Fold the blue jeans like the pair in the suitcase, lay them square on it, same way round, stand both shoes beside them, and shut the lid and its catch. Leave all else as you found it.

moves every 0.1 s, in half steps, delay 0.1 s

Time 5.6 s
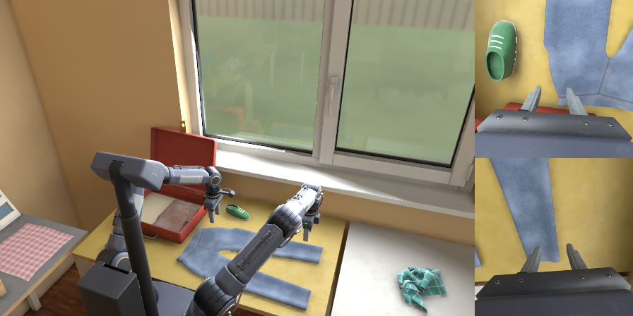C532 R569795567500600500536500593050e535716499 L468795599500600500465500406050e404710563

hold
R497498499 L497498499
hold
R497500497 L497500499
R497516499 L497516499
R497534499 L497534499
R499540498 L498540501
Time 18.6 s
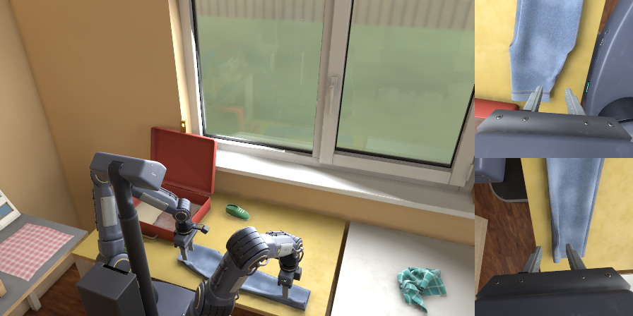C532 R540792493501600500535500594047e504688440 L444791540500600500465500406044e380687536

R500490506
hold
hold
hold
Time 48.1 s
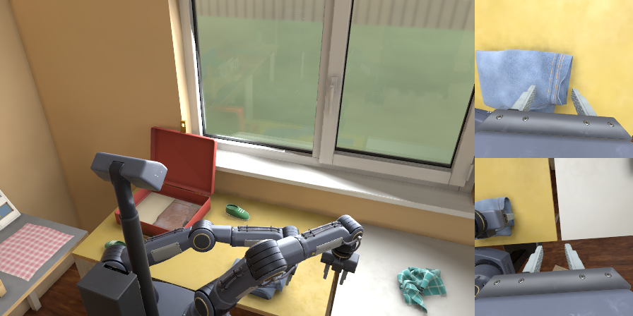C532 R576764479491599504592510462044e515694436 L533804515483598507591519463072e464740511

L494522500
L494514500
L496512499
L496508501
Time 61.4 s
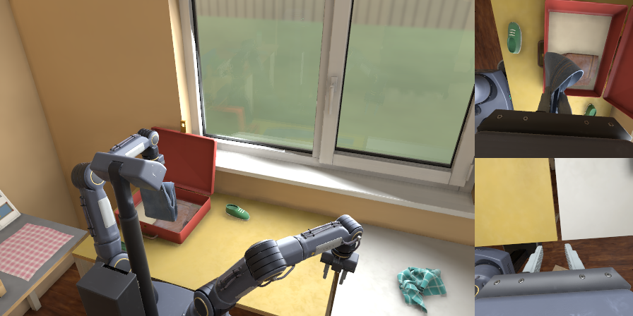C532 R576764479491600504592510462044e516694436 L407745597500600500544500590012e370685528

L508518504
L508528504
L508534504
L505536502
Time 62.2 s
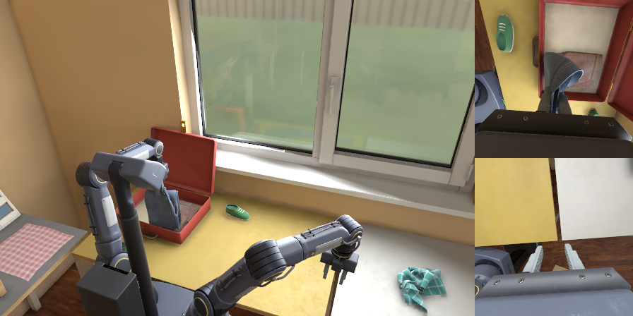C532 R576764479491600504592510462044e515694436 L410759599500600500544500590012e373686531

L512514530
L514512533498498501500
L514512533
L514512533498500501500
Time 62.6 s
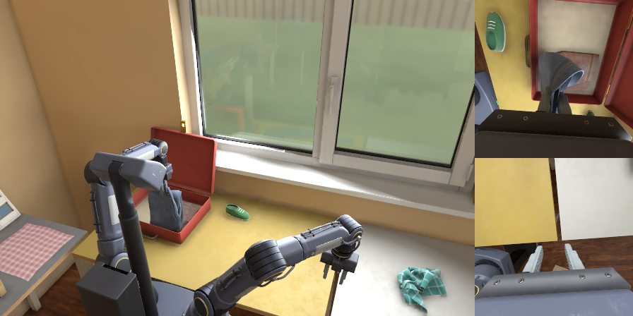C532 R576764479491600504592510462044e515694436 L413763606499600498544502590012e377688537

L513514531498500501500
L512518530498500501500
L512520530498500501500
L512522530496498501500
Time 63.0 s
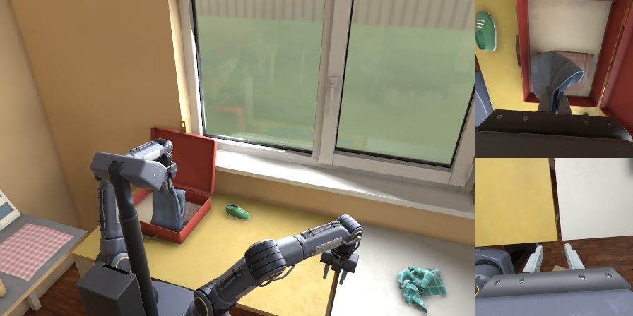C532 R576764479491600504592510462044e515694436 L416766613499600497544504590012e383692544

L512522528496498501500
L510524524496500501500
L510526524496500501500
L510526524497500503500
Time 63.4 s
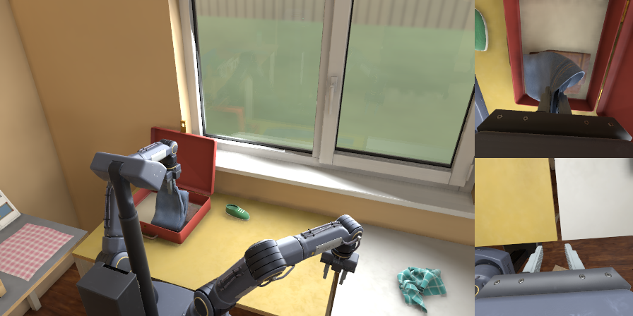C532 R576764479491600504592510462044e515694436 L419772619497600493544507589012e388697552

L507524521497500503500
L504516511
hold
hold
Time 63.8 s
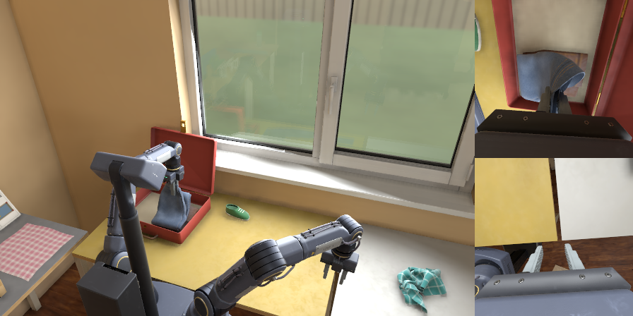C532 R576764479491600504592510462044e515694436 L420777623496600491544510589012e392702557

hold
L497498499
L498500501
L501512508496498501500
L505524515494498502500
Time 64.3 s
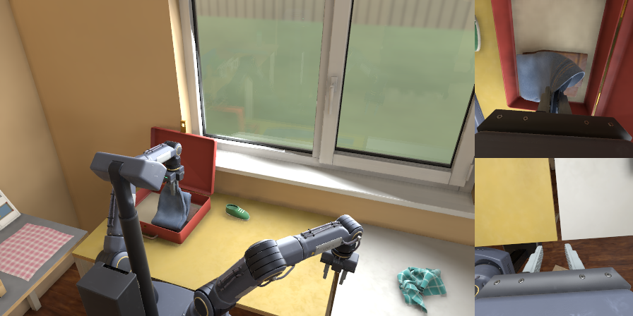C532 R576764479491600504592510462044e515694436 L420777623496600491544510589012e392702557

L507532519494500502500
L506532517494500502500
L505534513494500502500
L506534511494500502500
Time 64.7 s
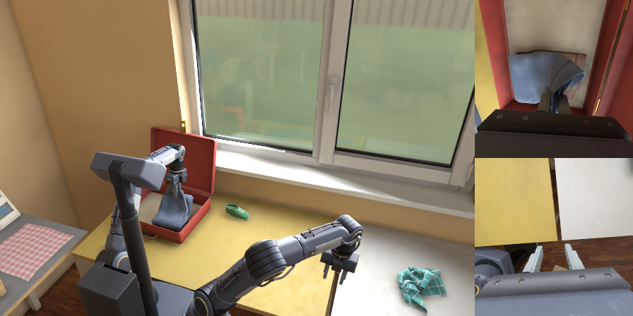C532 R576764479491600504592510462044e515694436 L422784627494599486544515589012e396708564

L503534509494498502500
L503536509494498502500
L503538508495500504500
L501534504495500504500
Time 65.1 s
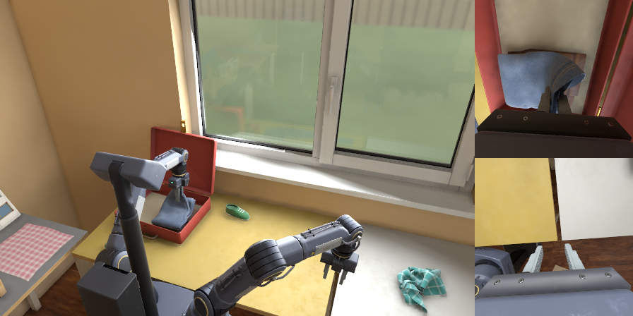C532 R576764479491600504592510462044e515694436 L423792630492598482543519588012e399715569

L498522501
hold
L497500497498500501500
hold
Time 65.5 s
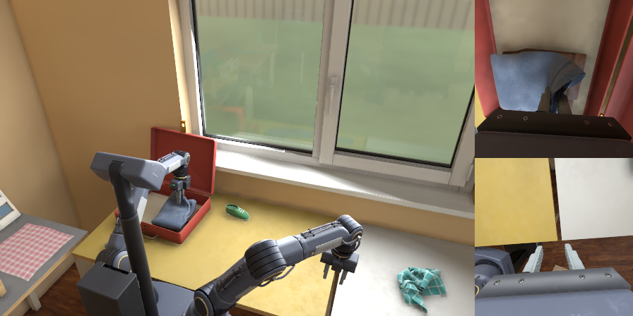C532 R576764479491600504592510462044e515694436 L424796630491598481543521588012e401719571

L497502499
hold
hold
L497502497
L497508497
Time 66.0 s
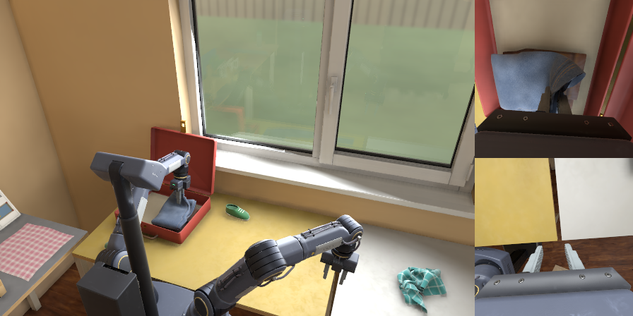C532 R576764479491599504592510462044e515694436 L424796630491598480543522588012e401720571

L497512497498500501500
L497514497
L495514498
hold
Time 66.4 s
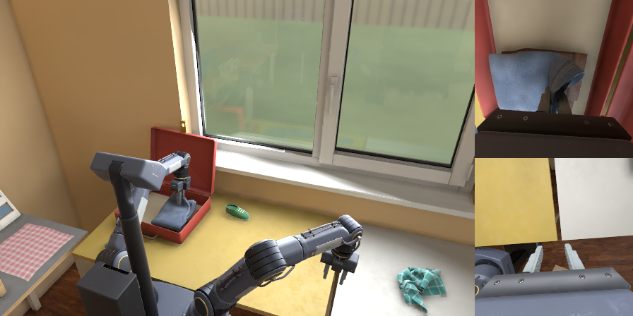C532 R576764479491599504592510462044e515694436 L424798630491597480543522587012e401720572

hold
hold
L498508501502500499514
L499506504504500499528
L501504508506500498500
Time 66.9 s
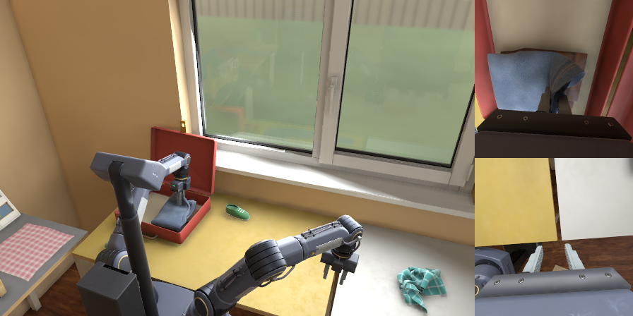C532 R576764479491599504592510462044e515694436 L424798630491598480543522588012e401720572

L502504512508500497540
L503504514508500497534
L505498513508500497530
L506496511508500497500
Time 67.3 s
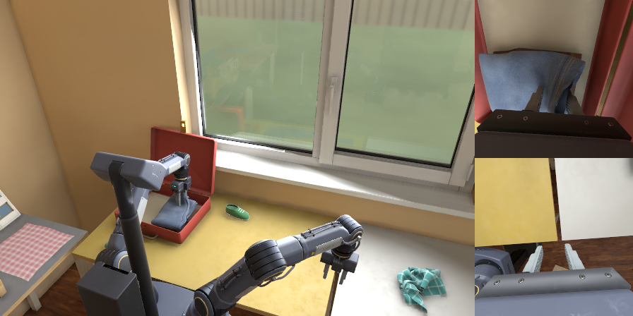C532 R576764479491599504592510462044e515694436 L425799633493599484543517588048e401720572

L506496511506500498500
L503496509503500497500
L500498506
L499496503502500499500
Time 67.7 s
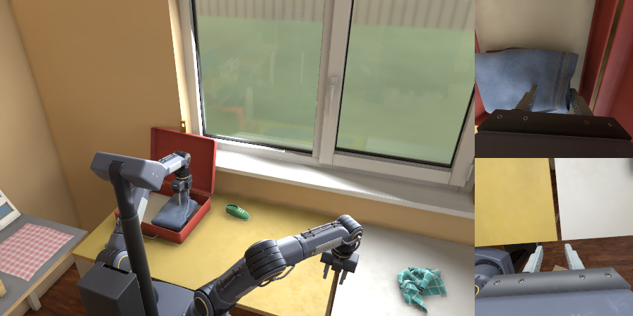C532 R576764479491599504592510462044e515694436 L426798635494599488544513589064e401721572

hold
hold
hold
L501496502504500499500
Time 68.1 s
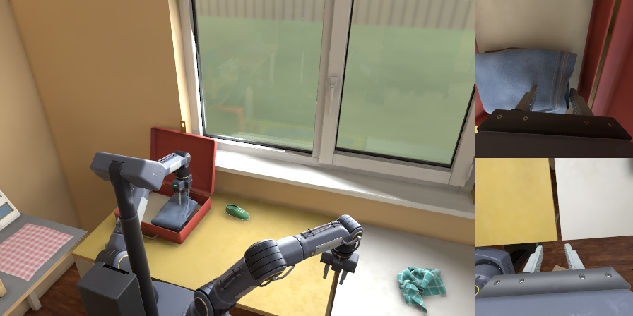C532 R576764479491599504592510462044e515694436 L426798636495599489544512589064e401720572

L502490506507500495500
L502484506507500495500
L499478503508500497503
L498470501508500497500
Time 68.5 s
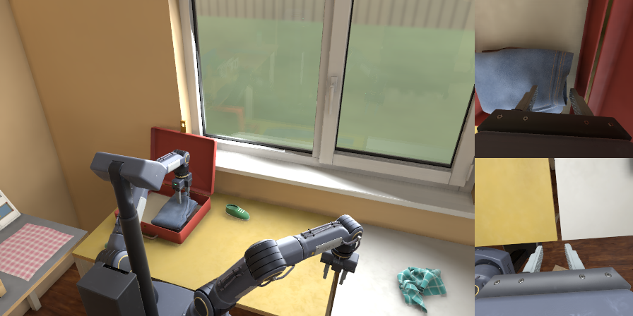C532 R576764479491599504592510462044e515694436 L427796637497600493544508589064e401719571

L497460499507500495508e483476487
L499452492507500495500e481470481
L501448485508500497505
L511446477
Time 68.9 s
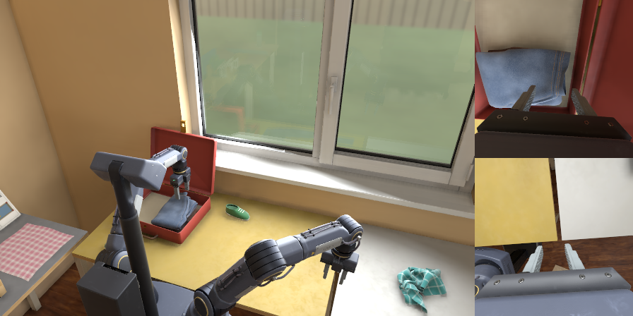C532 R576764479491600504592510462044e515694436 L427787636500600499544501590077e397712567

L521448469502500499506
L537456461
L549464457499500498505
L556478459
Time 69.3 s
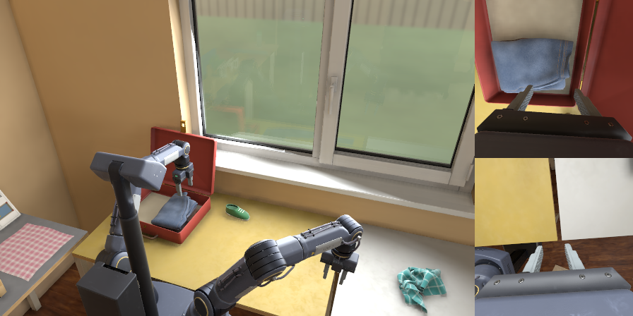C532 R576764479491600504592510462044e515694436 L434777629500600501544499590088e398706561

L554486466
L531494481
hold
hold
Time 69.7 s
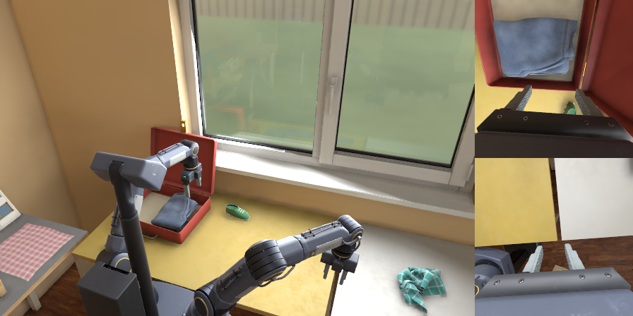C532 R576764479491599504592510462044e515694436 L443774624500600500544500590088e402704558

hold
hold
L518500490500500500495
L538500482499500498500
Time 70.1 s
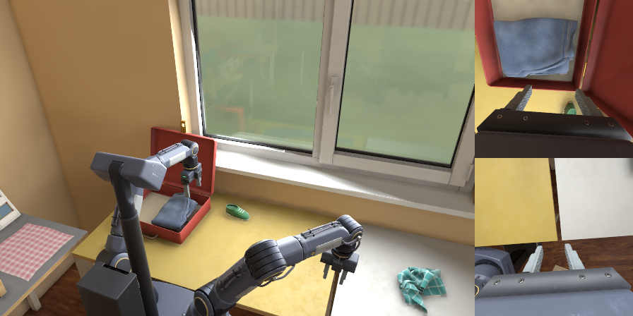C532 R576764479491599504592510462044e515694436 L443774624500600500544500590088e402704558

L550500480501500496500
L555502481502498493500
L559504481
L562504484500500494500
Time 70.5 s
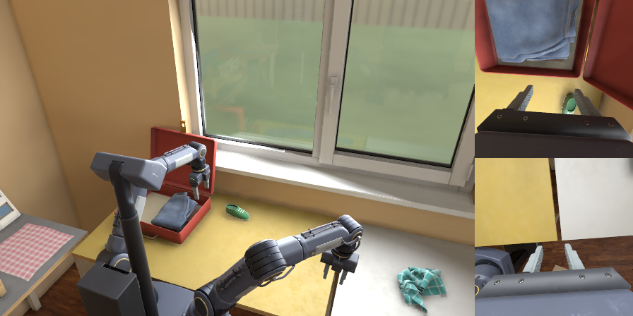C532 R576764479491599504592510462044e515694436 L455775619504600500543498590083e406704557

L566508488500500494500
L568512493502500493500
L567516498502500493500
L566522502502500493500
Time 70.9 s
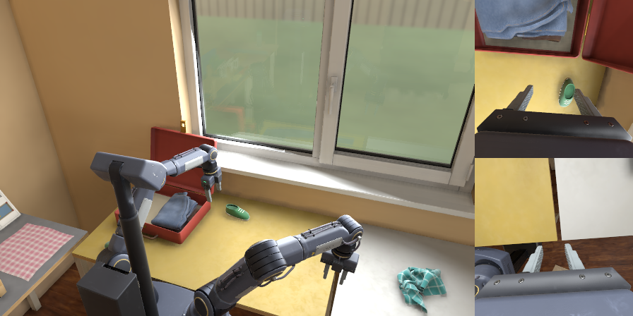C532 R576764479491600504592510462044e515694436 L470777618508600501543496590083e414708557

L559528505500498494500
L552534509500498494500
L544538512502500493500
L539540514502500495500
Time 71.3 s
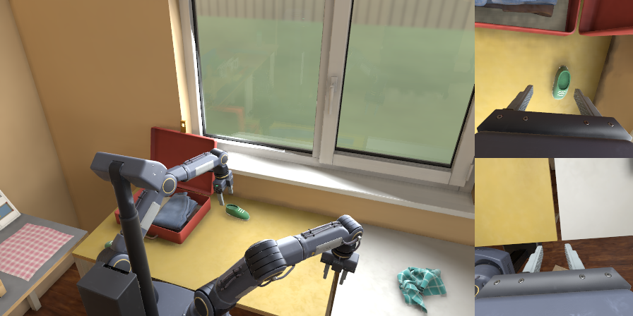C532 R576764479491600504592510462044e515694436 L483784619512599501542494590083e423717560

L532540514
L525538510
L513522506
hold
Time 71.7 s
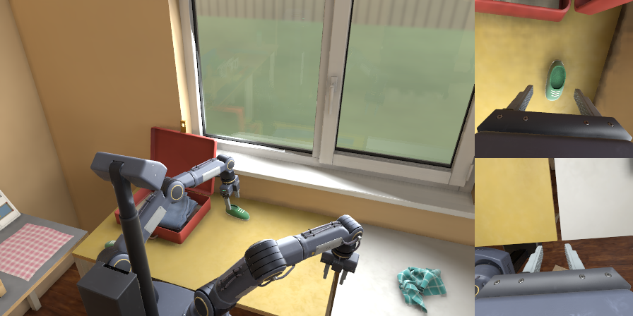C532 R576764479491599504592510462044e515694436 L490793622513599502542493590083e429727563

hold
L497498499499500498500
hold
L499500498
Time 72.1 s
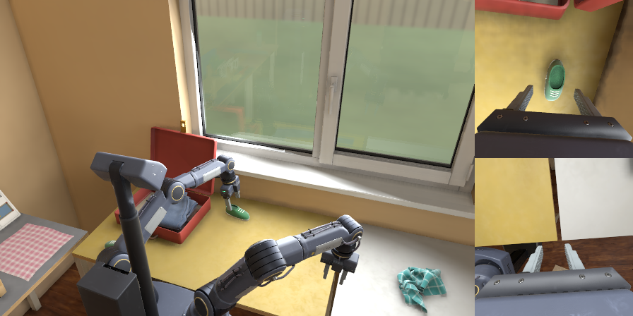C532 R576764479491599504592510462044e515694436 L490793622514599501542493590083e429729563

L506514498
L513530500500500500496
L511542500
L506542500
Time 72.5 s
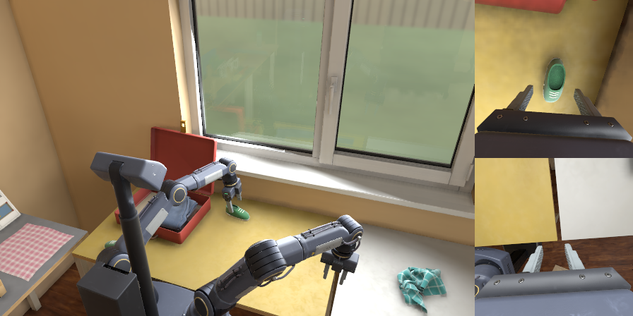C532 R576764479491599504592510462044e515694436 L492797622514599501542493590083e431732564

L504540499502500499496
L503534501
L502530499500500500496
L500524500
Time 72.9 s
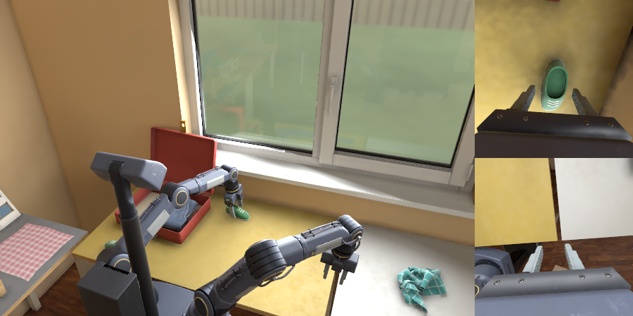C532 R576764479491599504592510462044e515694436 L494806623514599502542493590071e432735565

L500514500500500500495
L499508498
hold
hold
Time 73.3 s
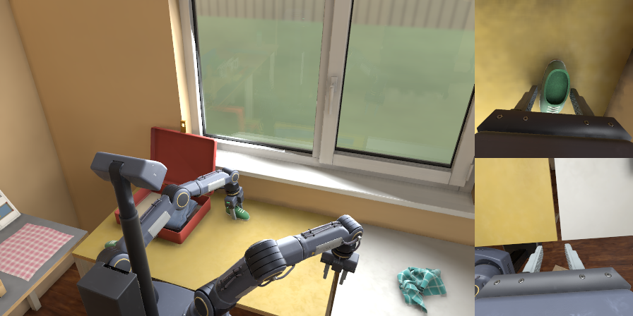C532 R576764479491599504592510462044e515694436 L494810623513599501542493590066e433738565

hold
L498498501499500498496
hold
L497498499500500500496
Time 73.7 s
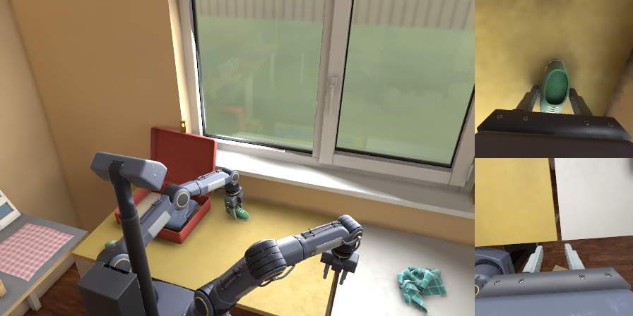C532 R576764479491599504592510462044e515694436 L494810623514599501542493590062e433738565

hold
L497498499502500499496
hold
L497498499500500500496
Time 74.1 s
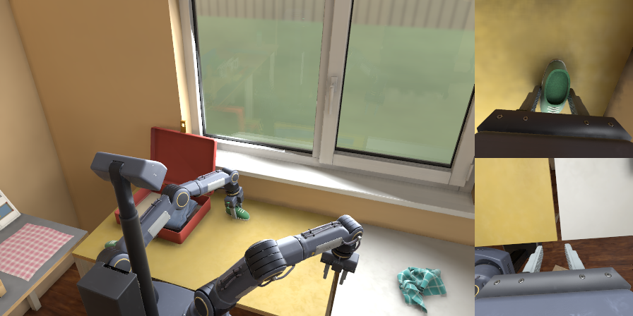C532 R576764479491599504592510462044e515694436 L494809623514599502542492590054e433738565

hold
L497498499500500500496
hold
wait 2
L497484497
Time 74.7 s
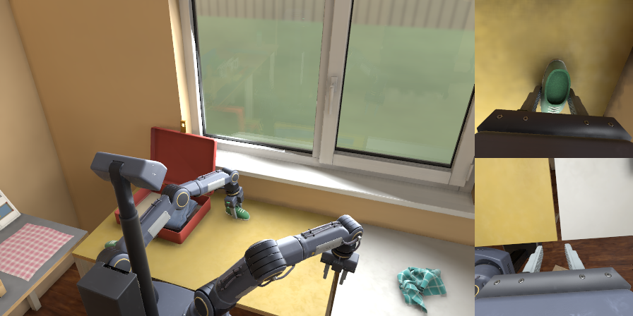C532 R576764479491599504592510462044e515694436 L494809623514599502542493590051e433738565

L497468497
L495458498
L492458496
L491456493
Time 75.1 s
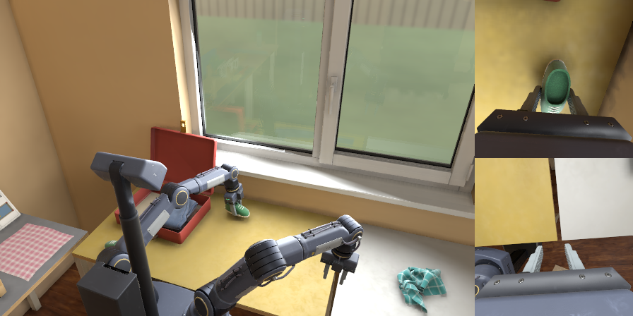C532 R576764479491599504592510462044e515694436 L494803622514599502542493590051e432735565

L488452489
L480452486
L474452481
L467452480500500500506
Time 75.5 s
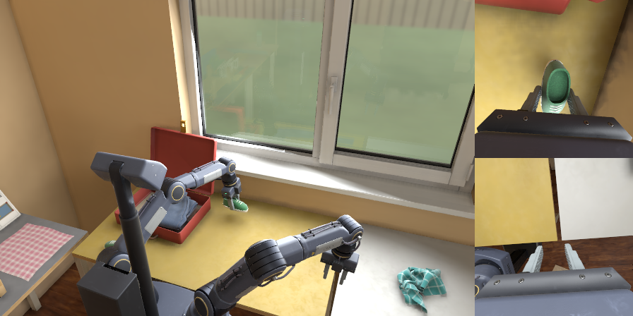C532 R576764479491599504592510462044e515694436 L491793620514599502542492590048e430728563

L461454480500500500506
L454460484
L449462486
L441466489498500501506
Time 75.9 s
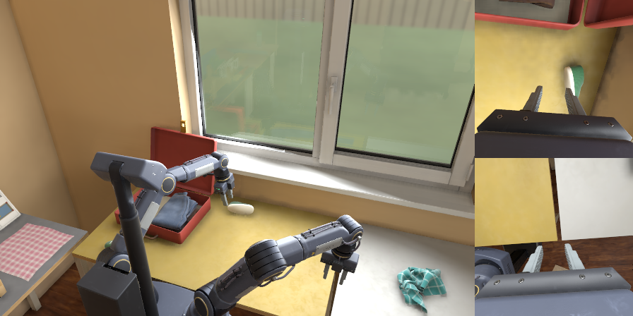C532 R576764479491599504592510462044e515694436 L482784616514599502542492590044e422715559

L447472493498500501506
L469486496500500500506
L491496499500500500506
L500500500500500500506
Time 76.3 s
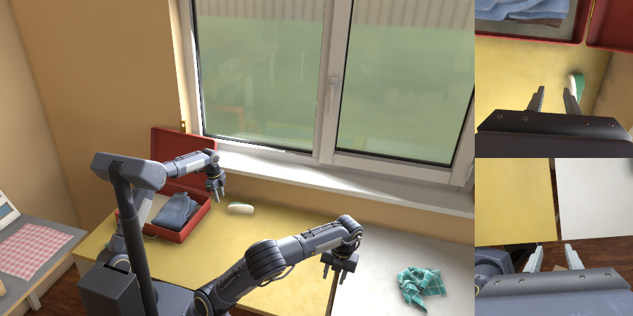C532 R576764479491599504592510462044e515694436 L474780615514599502542492590036e414708556

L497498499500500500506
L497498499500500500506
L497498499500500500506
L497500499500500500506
